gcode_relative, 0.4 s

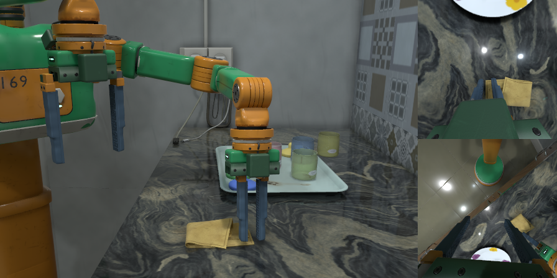R 329 7 177, 0 0 -100, 0 100 0, 80. L 462 214 21, 14 -12 -98, -51 -86 3, 18. Camera 841 -220 327, -72 65 -25, 67 74 0

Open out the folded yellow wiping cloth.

T2 G91 G1 X0.3 Y-0.4 Z-6.2
